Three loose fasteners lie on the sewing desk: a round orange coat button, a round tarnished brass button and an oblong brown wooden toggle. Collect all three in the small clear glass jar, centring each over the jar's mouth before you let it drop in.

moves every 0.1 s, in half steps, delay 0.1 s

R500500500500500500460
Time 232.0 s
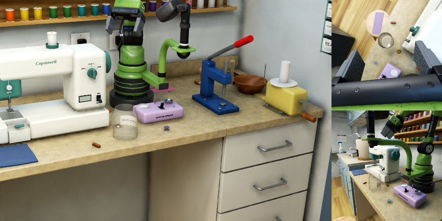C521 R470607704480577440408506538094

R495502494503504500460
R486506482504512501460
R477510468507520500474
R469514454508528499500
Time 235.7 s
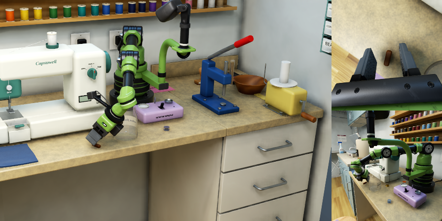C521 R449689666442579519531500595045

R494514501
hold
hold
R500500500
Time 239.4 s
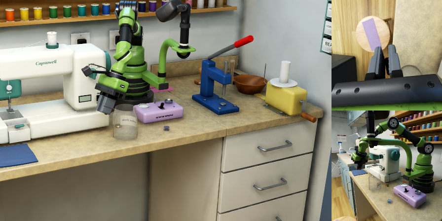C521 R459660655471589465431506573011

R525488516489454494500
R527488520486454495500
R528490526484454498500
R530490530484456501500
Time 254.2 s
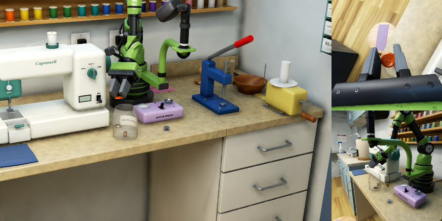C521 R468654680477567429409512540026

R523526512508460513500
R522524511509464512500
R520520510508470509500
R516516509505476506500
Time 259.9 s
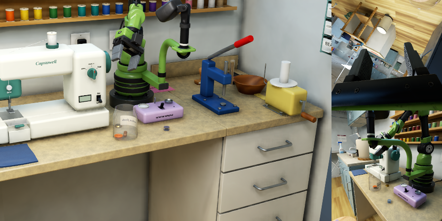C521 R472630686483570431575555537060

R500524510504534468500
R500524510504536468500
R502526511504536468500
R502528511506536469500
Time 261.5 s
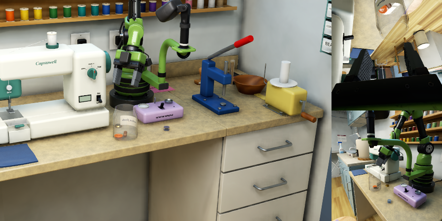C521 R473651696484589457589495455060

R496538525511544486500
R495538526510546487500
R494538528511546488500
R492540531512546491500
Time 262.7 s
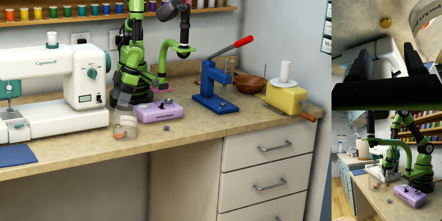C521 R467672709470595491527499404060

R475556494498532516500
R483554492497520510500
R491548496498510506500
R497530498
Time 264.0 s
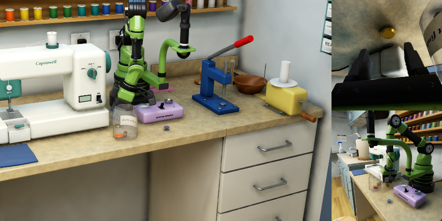C521 R464684710464593497509501400060

R493490492498502503500
R484512485496504509500
R487536488
R492548494
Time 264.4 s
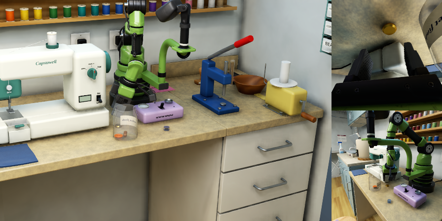C521 R464682710464593497508500400060

R498552499
R500548500
R500532500
R500516500
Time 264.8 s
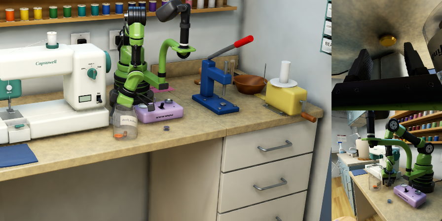C521 R463690709461592497507500400060

hold
hold
hold
R502500501500500500460
R502500501500500500460
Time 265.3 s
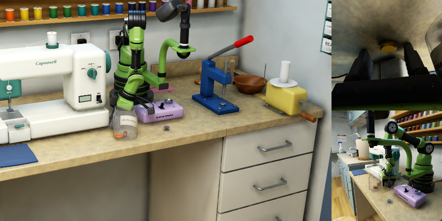C521 R463692709462592497507500400060

R500500500500500500460
R499500512503502500467
hold
hold
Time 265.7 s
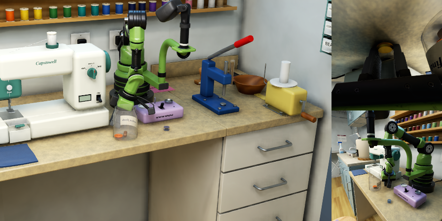C521 R463692708462592495509499400026

hold
hold
R500482510
R499464512
R497448510
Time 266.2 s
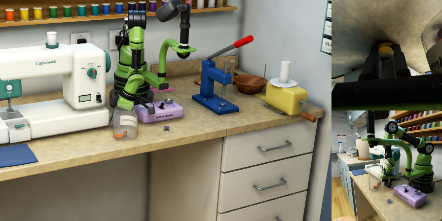C521 R463692708462592495510499400026

R498444503
R504446501500504497500
R515450504496508492500
R525456506495514484500
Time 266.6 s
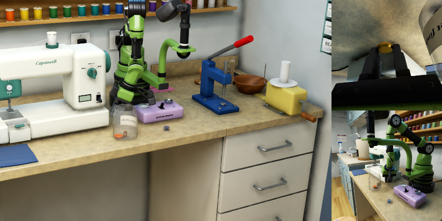C521 R463683709462593497508500400026

R534464508492520477500
R539470504489526472500
R540472503487530470500
R540474497486532469500
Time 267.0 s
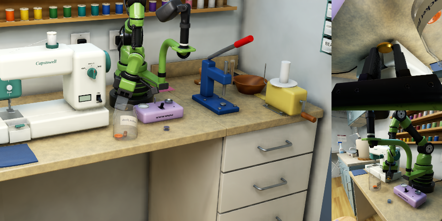C521 R469676710473596496497495400026

R536476495484532468500
R534478491483534470500
R531480488483534470500
R530480487483534472500
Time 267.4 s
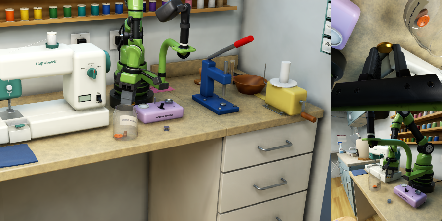C521 R475671710490599490476488404026

R526480485483534472500
R523480482483536472500
R520480480482536474500
R518480476481536476500
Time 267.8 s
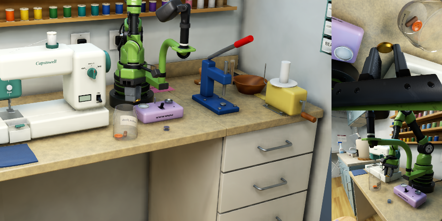C521 R480668707503598481454485412026

R515480474481536476500
R510480473481536476500
R506482472481536476500
R503484470480538477500
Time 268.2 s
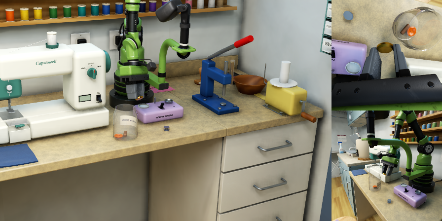C521 R483665703512594468434484426026

R498484469481538478500
R494486468481540478500
R491488468483538480500
R486492469482540481500
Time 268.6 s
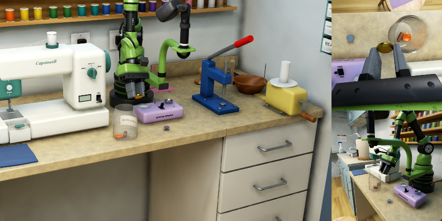C521 R483662698516588455417486445026

R483492470483540482500
R477496470483542482500
R476498472485540484500
R474500475486538485500
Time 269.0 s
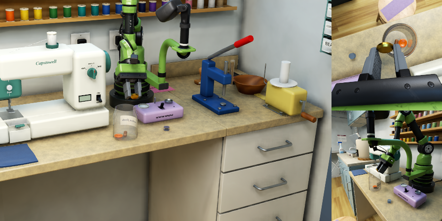C521 R480661692513581443406492468026

R474502481487534488500
R476502485490530490500
R481502488492524494500
R488502493495514496500
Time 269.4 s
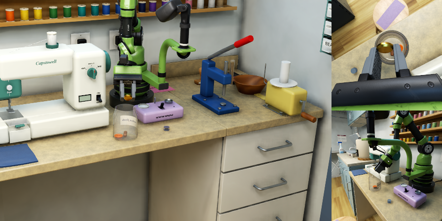C521 R475661689506575434401498489026

hold
hold
hold
R500500500500500500524
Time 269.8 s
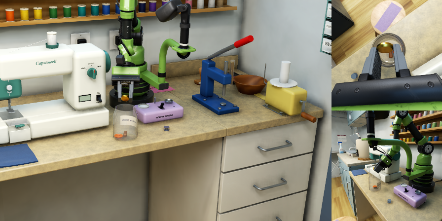C521 R474661688503574433400500495026

hold
hold
hold
hold
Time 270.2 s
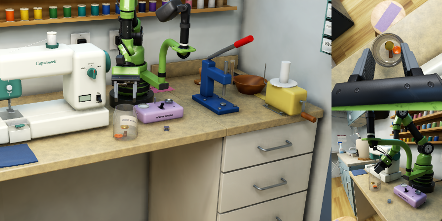C521 R474661688503574433400500495050

hold
R504480498500500497540
R508460493500498497540
R509440492500496497536
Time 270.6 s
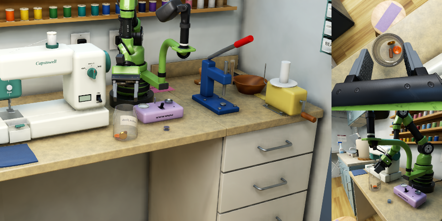C521 R474659688504574432400500495069

R506430495
R501426498
R498426503500502500500
R494434505
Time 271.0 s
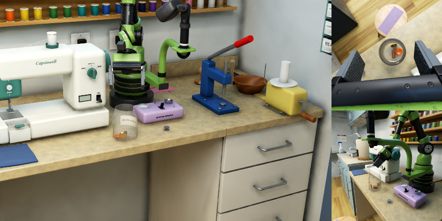C521 R475648687505574433400501493094

R492444507500504503500
R494464505
R496482502
hold
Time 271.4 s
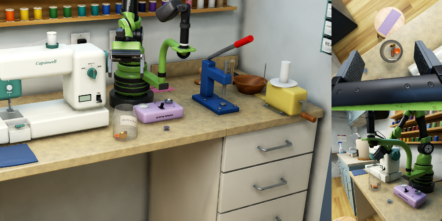C521 R474639688503574433400500495094

hold
hold
hold
hold
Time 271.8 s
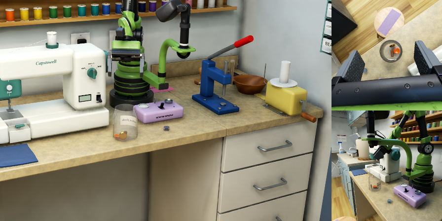C521 R474639688503574433400500495094

hold
hold
hold
hold
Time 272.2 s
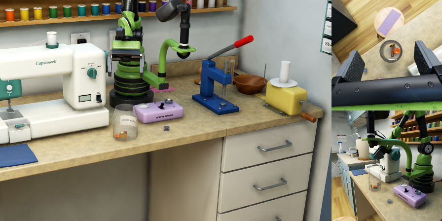C521 R474639688503574433400500495094

done
